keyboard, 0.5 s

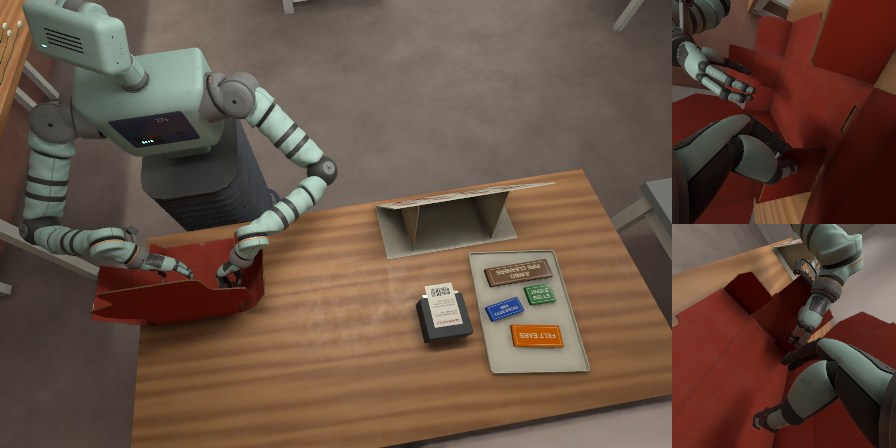R -495 956 302, 0 99 -17, 100 -1 -9, 67, tips 13 1 104, 18 80 106, 4 82 105. L -337 998 276, 7 88 -48, 99 1 15, 0, tips 12 -34 104, 18 -44 106, 3 -43 105. Base. Camera 1053, -4 90 43, 100 4 0

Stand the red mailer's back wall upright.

R> a87 r22 w49 k18 q12 x32 thumb 0 10 0 index 0 -12 0 middle 0 -17 0 L> a1
